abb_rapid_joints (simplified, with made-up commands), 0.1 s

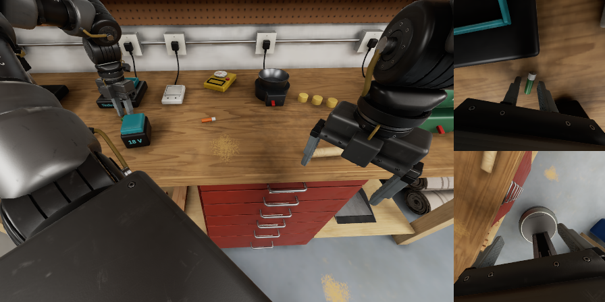R joints 151 -8 -121 107 -31 46 -147, 384 40 148, 0 0 -100, 0 -100 0, 110. L joints 0 119 -29 93 -66 30 113, 274 698 16, -10 -4 -99, 39 -92 0, 34. Torso joints 625. Camera 109 54 421, 50 46 -73, 68 -74 0
T_ROB_R: MoveAbsJ [150.6,-8.0,-121.1,107.1,-30.9,46.1,-146.6], v10, fine, tool0;
T_ROB_R: g_MoveTo 110.0;
T_ROB_L: MoveAbsJ [-0.1,119.1,-28.9,92.7,-66.0,30.3,112.9], v10, fine, tool0;
T_ROB_L: g_MoveTo 33.8;
Set_torso [625.4];

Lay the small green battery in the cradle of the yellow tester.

T_ROB_L: MoveAbsJ [0.1,119.1,-29.1,93.0,-66.1,30.2,113.0], v20, fine, tool0;
T_ROB_L: g_MoveTo 0.0;
